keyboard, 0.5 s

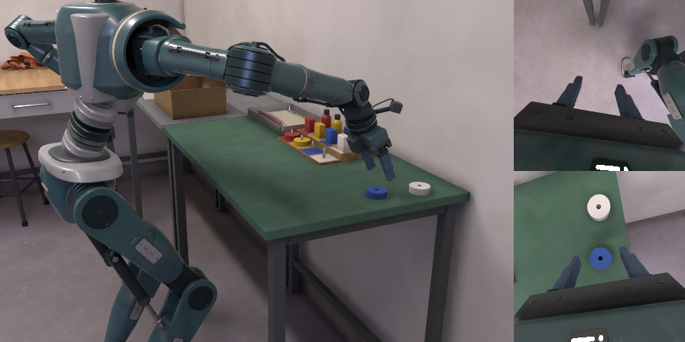R 286 456 1265, 39 91 17, 38 1 -92, 71. L -498 603 1838, 9 100 2, 26 -1 -97, 60. Base. Camera 1305, 0 34 94, 100 1 0

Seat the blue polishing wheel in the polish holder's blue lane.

R> a1 f33 w2 x5
